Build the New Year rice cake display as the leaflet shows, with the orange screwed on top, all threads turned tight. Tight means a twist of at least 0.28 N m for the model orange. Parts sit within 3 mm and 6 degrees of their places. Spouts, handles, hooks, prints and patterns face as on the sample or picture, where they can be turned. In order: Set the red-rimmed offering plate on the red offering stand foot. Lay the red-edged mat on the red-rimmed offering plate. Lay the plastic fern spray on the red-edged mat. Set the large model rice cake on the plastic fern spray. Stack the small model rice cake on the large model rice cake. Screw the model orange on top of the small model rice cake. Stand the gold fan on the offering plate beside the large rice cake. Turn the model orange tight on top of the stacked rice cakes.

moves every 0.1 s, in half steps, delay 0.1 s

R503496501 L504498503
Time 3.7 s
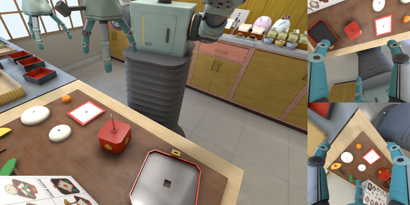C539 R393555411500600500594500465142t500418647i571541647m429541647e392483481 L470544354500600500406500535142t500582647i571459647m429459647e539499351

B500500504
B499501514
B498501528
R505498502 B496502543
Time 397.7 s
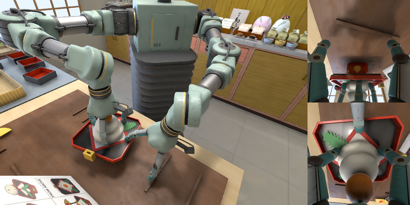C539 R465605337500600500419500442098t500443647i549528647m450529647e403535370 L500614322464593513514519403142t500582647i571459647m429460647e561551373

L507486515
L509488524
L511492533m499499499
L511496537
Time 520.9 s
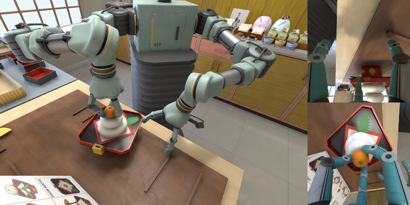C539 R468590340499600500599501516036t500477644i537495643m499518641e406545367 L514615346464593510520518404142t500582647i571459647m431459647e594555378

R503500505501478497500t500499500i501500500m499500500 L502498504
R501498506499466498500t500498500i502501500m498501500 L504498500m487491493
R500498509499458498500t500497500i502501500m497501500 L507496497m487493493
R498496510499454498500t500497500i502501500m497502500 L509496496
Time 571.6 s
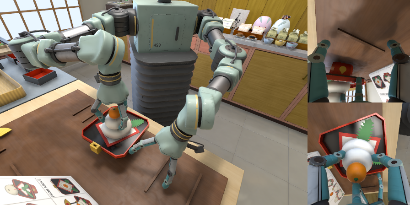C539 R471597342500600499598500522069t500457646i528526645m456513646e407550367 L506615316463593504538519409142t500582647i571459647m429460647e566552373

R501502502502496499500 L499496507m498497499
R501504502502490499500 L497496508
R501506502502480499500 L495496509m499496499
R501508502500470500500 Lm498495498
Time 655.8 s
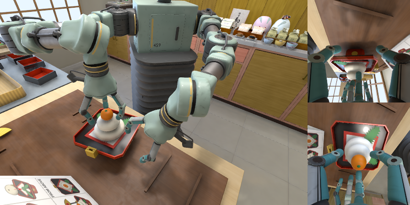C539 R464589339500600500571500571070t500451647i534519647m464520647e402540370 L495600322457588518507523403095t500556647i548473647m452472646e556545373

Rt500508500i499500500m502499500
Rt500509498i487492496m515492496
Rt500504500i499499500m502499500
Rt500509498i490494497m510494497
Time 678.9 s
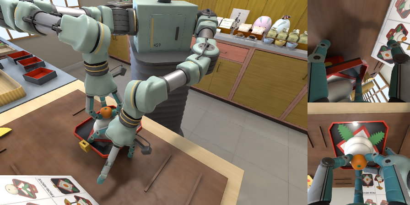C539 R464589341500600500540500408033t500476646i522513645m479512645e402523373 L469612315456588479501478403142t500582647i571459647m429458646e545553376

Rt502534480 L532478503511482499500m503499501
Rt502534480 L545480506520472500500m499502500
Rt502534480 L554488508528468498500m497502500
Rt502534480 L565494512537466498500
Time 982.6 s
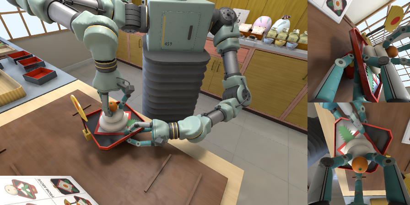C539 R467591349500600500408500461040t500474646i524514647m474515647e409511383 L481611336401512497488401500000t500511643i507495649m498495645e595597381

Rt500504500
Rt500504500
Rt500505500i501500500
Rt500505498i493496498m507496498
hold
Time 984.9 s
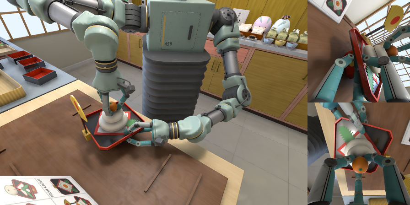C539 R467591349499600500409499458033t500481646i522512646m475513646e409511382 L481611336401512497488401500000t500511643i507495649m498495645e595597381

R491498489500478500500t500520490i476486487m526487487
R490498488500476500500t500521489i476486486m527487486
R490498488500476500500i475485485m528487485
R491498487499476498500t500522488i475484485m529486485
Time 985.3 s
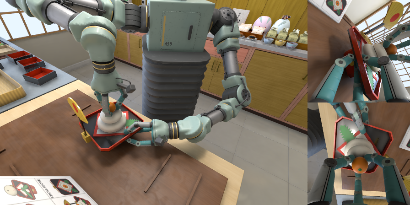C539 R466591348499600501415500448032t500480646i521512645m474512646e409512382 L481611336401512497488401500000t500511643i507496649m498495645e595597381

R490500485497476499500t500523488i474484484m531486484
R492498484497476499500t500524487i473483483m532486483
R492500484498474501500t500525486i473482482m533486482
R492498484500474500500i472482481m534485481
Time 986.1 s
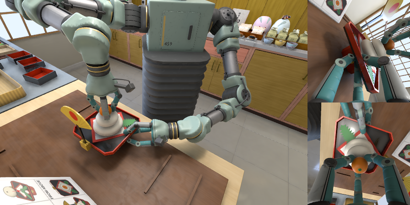C539 R464591344500600501430500429032t500480646i520512645m474512646e408515383 L481611336401512496488401500000t500511644i507496649m498495645e595597381

Rt500529482i469479477m538484476
Ri468479476
Rt500530482i467478475m539483475
Rt500531481i466478474m540482474
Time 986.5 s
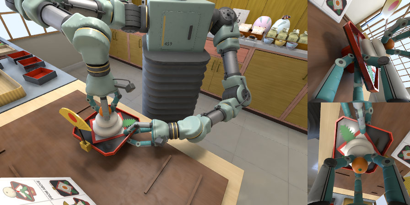C539 R464591343499600500431500428032t500481646i521512645m475512645e408515382 L481611336401512496488401500000t500511644i507496649m498495645e595597381

Ri465477473m540482473
Rt500531480i464477472m541481472
R501498502500500500500t500532479i464477471m541481471
hold
hold
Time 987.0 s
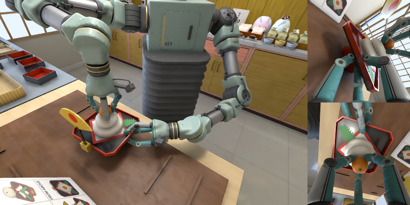C539 R464591343499600500431500428031t500481646i521512645m475513645e408515383 L481611336401512496488401500000t500511644i507496649m498495645e595597381

hold
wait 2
Li461523459m529521468
Li462523459m528521468
Rt500524487i472482482m531485482
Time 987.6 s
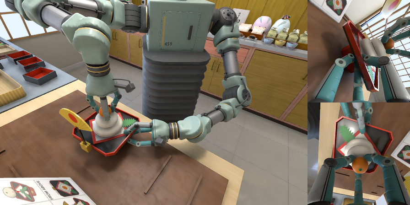C539 R463591343499600500431499428031t500481646i521512645m476513645e408515383 L481611336401512496488401500000t500511644i507496649m498496645e595597381

Rt500507497i491494497m510495497
R500498500t500499500i501500500m499500500 Li461522459
Rt500498500i502501500m498501500 Lm529520468
Rt500497500i502502500m498502500
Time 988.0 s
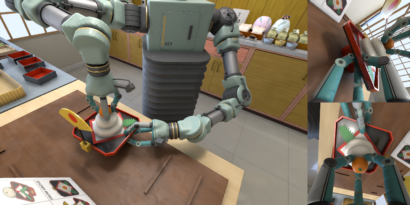C539 R463591343499600500431499428034t500479646i522512646m475513646e408515383 L481611336401512497488401500000t500511644i507496649m499496644e595597381

Rt500496500i503502500m497503500
Rt500486500i509506501m492506501
Rt500486500i507504501m494504501
Rt500491500m498502500 Li460523459
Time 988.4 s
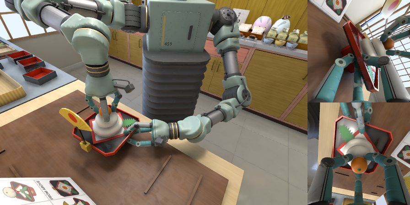C539 R463591343499600500431500428045t500473646i526514646m471516646e408515383 L481611336401512497488401500000t500511644i507496649m499495644e595597381

Rt500498500
Ri501501500
Rm501500500
R500496500
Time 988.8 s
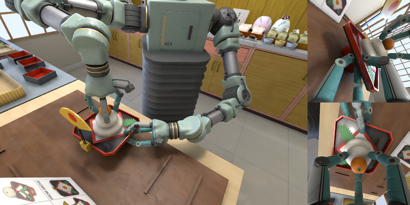C539 R463591343499600500431500428056t500464646i531517647m468518646e408515383 L481611336401512497488401500000t500511644i507496649m499495644e595597381

hold
R499496498
hold
hold
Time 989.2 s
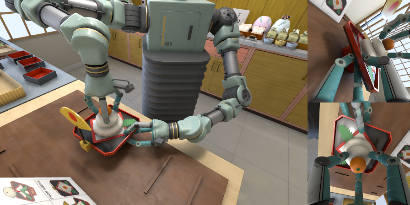C539 R463591343499600500431500428056t500464646i531518647m469518646e408515383 L481611336401512497488401500000t500511644i507496649m499495644e595597381

hold
hold
hold
R501498502500516500500t500505500i496498500m504498500
R501498502500532500500
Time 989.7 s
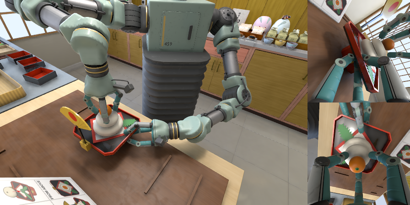C539 R463591342499600500431500428056t500464646i531518647m469518646e408515383 L481611336401512497488401500000t500511644i507496649m499495644e595597381

R501498502500546500500t500501500i499500500m501499500
R502498503500550500500t500507498i490495497m509494497
R502498503500552500500t500501500i499499500m501499500
R502496503500552500500t500506499i492495498m507496498
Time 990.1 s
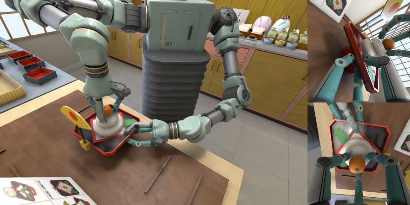C539 R463591342499600500416500446043t500470646i525515645m475514645e408514383 L481611336401512497488401500000t500511644i507496649m499495644e595597381

R502496503499552498500t500498501i503501501m498501501
R501498502500548500500m498501502
R501498502498536501500t500497501m496501502
hold
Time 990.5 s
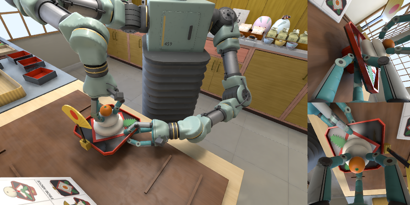C539 R463591342500600500404500472044t500470646i526514646m474516646e409512383 L481611336401512497488401500000t500511644i507496649m499495644e595597381

hold
Rm499499500
hold
hold
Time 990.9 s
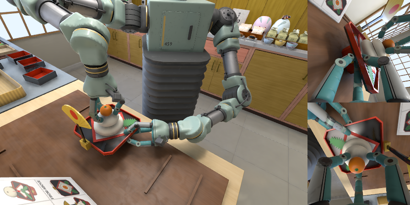C539 R463591342499600500402499478047t500469647i527515646m472516647e409511383 L481611336401512497488401500000t500511644i508496649m499495644e595597381

Rt500505500i496498501m501499500
hold
Rt500506500i496498500
Rt500500499i495497499 Lm528521469
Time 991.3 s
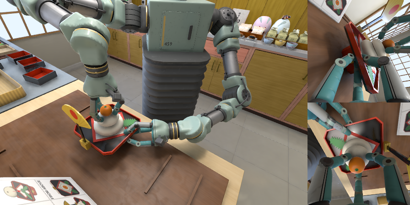C539 R463591343499600500403499478043t500471647i524514647m472516647e409511383 L481611336401512497488401500000t500511644i508496649m499495644e595597381

R501498502i495497499
hold
Ri496498500
Ri497498500
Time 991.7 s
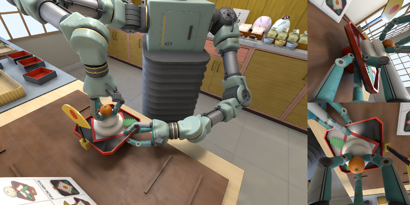C539 R463591342499600500403499478039t500471646i519511646m472515647e409511383 L481611336401512497488401500000t500511644i508496649m499495644e595597381

Rt500499500i496498500m501500499
Rt500505499i494497497m509495497
Ri494497497
hold
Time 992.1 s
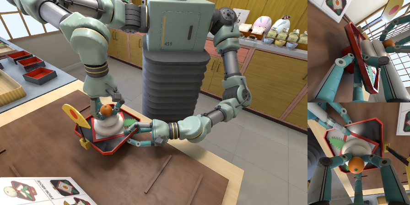C539 R463591342499600500403499478035t500472646i516509646m473515646e409511383 L481611336401512497488401500000t500511644i508496649m500495644e595597381

Rt500505498i494497497m508496498
Rt500506498i493496497m509496498
Rt500507498i492495496m510495497
Rt500508498i491494496m511494497
R501498502499500498500t500509497i490494495m512494496
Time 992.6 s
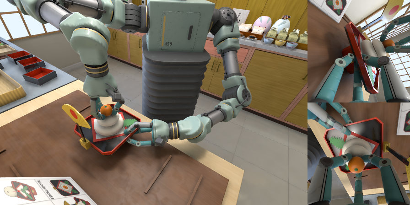C539 R463591342499600500403499478034t500473646i516509646m475514646e409511383 L481611336401512497488401500000t500511644i508496649m500495644e595597381

Ri489493494m513493496
Rt500510496i488493493m514492495
Rt500511496i487492493
Rt500512495i486492492m516491494
Rt500513495i485491491m517491493
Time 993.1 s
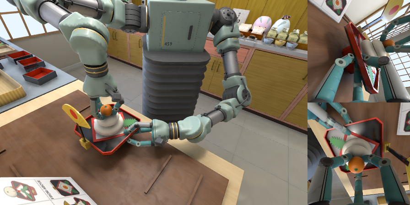C539 R463591342499600501403500478033t500473646i516509646m475514646e409511383 L481611336401512497488401500000t500511644i508496649m500495644e595597381

hold
Rt500515494i483490490m519489492
Rt500511496i487492493m515492495
R502498503t500504499i495497498m505497499
Rt500499500i501500500m499500500
Rt500498500i502501500m498501500
Rt500497500i503502500m497502500
Rt500496500i503502500m496502500
Rt500493500i513508500m492505500
Rt500495500m495503500
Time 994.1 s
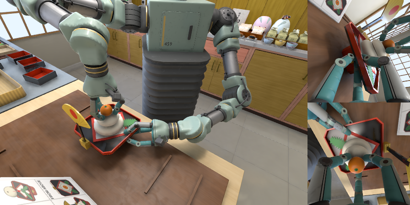C539 R463591343500600500403500478040t500469646i519511646m472516646e409511383 L481611336401512497488401500000t500511644i508496649m500495644e595597381

Rm499501500
hold
R502498503
R503498505
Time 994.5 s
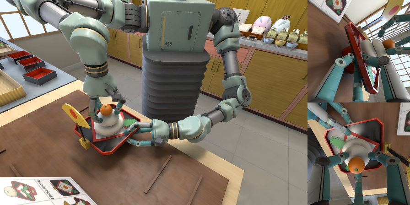C539 R463591343500600500403500478055t500464646i530518646m469518646e409511383 L481611336401512497488401500001t500511644i508496649m500495644e595597381

R503498508
R503496508
R503496508
R503496508
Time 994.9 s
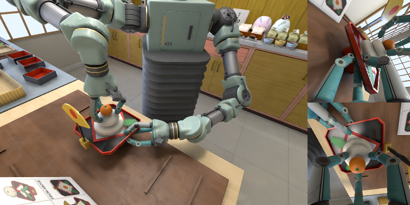C539 R463591343500600500403500478055t500464646i531518646m469518646e409511383 L481611336401512497488401500001t500511644i508496649m500495644e595597381

hold
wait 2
Rt500504500i497498500m503499500
Rm503498500
Rt500505500m503498500
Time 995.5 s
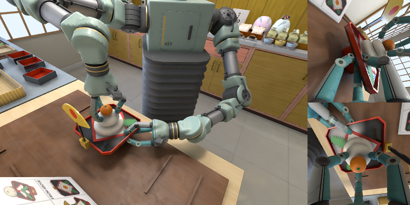C539 R463591344500600500403500478054t500465646i530518646m470518646e408511383 L481611336401512497488401500001t500511644i508496649m500495644e595597381

Rt500504500i497498500m503498500
Rt500504500i497498500m503498500
Rt500504500m503498500
Rt500504501i497498501m503498501
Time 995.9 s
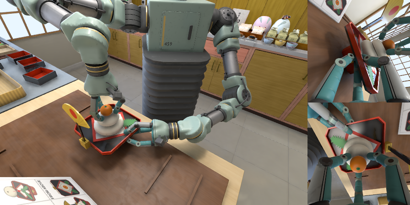C539 R463591344500600500403500478044t500471646i527515646m473515646e408511383 L481611336401512497488401500001t500511644i508496649m500495644e595597381

Rt500504501i497498501m503498501
Rt500501500i496498500m504498500
Rt500500499i495498500m499500500
Ri495498500
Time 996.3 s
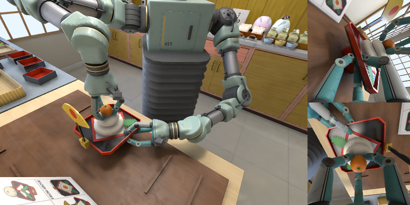C539 R463591344500600500403500478038t500474648i523513647m476514647e408511383 L481611336401512497488401500001t500511644i508496649m500495644e595597381

Rt500502500i499500500m501500500
Rt500509497i492495496m510495496
Rt500510497i492495496m512494496
Rm511494496
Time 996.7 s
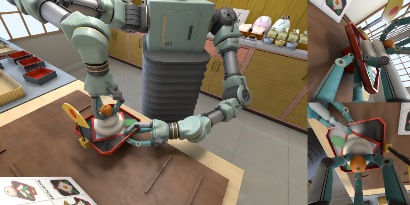C539 R463591344500600500403500478036t500474647i521512646m475514647e409511383 L481611336401512497488401500001t500511644i508496649m500495644e595597381

Rt500509497i491495496
Rt500510496i490494495m511494496
Rt500511496i489493495m512493496
Ri488492494m513492495
Rt500512495i487492493m514492494
Rt500513495i486491493m515491494
Rt500514494i485491492m516491493
Rt500515494i484490492m517490493
Rt500516493i483490491m518489492
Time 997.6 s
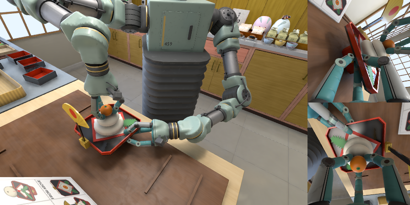C539 R463591344500600500403500478033t500475646i520512646m478513646e409511383 L481611336401512497488401500001t500511644i508496649m500495644e595597381

Ri482489490m519489491
Rt500517493i481489490m519488491
Rt500518492i480488489m520488490
Rt500519491i479487488m521487489
R502500503t500520491i478487487m522486488
R502504503i477486487m523486488
R502508503t500521490i476486486m524485487
R500512504t500522490i475485485m525485486
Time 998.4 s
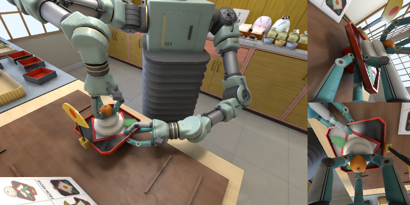C539 R463591344500600500403500478033t500475646i520511646m478513646e409511383 L481611336401512497488401500001t500511644i508496649m500495644e595597381

R499516503t500523489i474485484m527484484
R499520503 Li459523458
R499524503t500524488i472484482m528483483
R499528503t500525488m529483483
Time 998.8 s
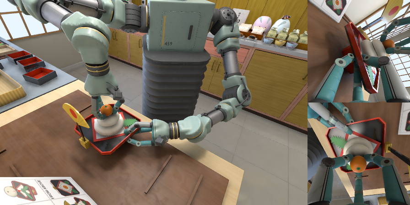C539 R463591344500600500403500478032t500476646i520511646m478513645e408511383 L481611336401512497488401500001t500511644i508496649m500495644e595597381

R499530503t500526487i471483481m530482482
Ri470483480m531482481
Rt500527486i469482479m532481480
hold
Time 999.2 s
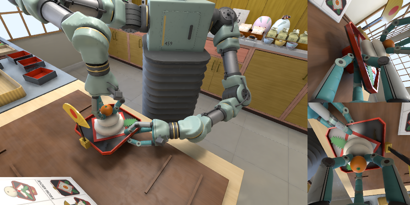C539 R463591344500600499403500477032t500476646i520512645m478513645e409512383 L481611336401512497488401500001t500511643i508496649m500495644e595597381

Rt500528485i468481477m533480478
hold
Rt500529484i466480476m535479477
Rt500530483i466480474m535479475
R498530504501496502500t500531483i465480474m536478475
R498530504501486502500t500531482i464479473m537478474
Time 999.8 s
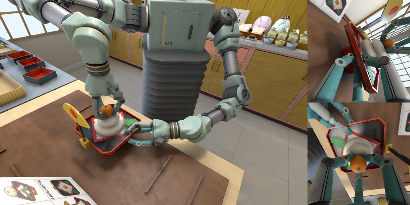C539 R464591344500600499403500477032t500476646i520512645m478513645e409512383 L481611336401512497488401500001t500511643i508496649m501495644e595597381

R498530504501474502500t500532482i464479472m538477473
R496530505501462502500t500532481i464478471m539477472
R496530505501454502500t500533481i464477470m540477471
R496530505501450502500
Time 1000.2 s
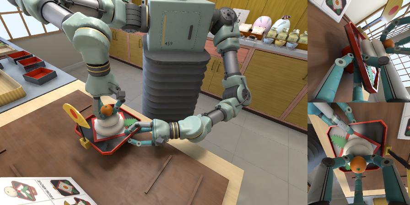C539 R464591344500600499406500467032t500477645i518513645m477512645e409512383 L481611336401512497488401500001t500511643i508496649m501495644e595597381

R494530506501448502500
R494530506500448500500
R493530507500452500500
R493530507500462500500
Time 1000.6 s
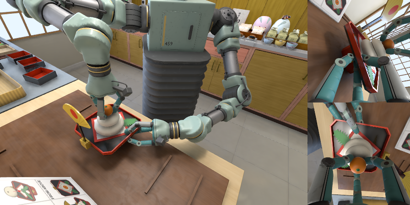C539 R464591343499600500417499444032t500477645i513517644m473508645e409514382 L481611337401512497488401500001t500511643i508496649m500495644e595597381

R491530508500470500500
R492530510500476500500
R492530510497478499500t500532481m548484470
R492530510497478499500
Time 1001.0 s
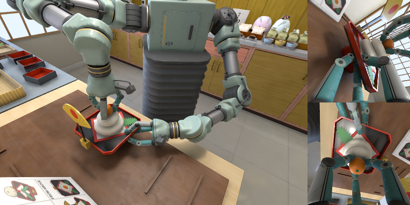C539 R464591343499600501427500431034t500478645i509519643m469505644e409515382 L481611337401512497488401500001t500511643i508496649m500495644e595597381

R497500499500500500500 L498498501500500500500
hold
hold
L498498501
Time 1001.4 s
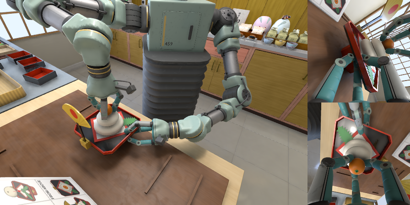C539 R464591343499600503428501430033t500477645i508518643m469505644e409514381 L481611337401512497488401499001t500511643i508496649m500495644e595597381

R500500504
hold
hold
R502502503496498498500
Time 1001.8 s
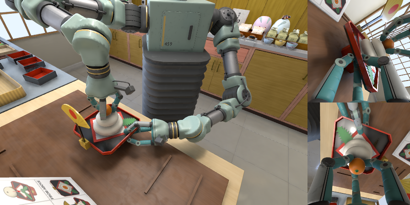C539 R464591343499600502428501431033t500478645i508519643m469505644e409514381 L481611337401512497488401499001t500511643i508496649m500495644e595597381

R502506503492498495500
R502510503491498497500
R502516503
R501520502
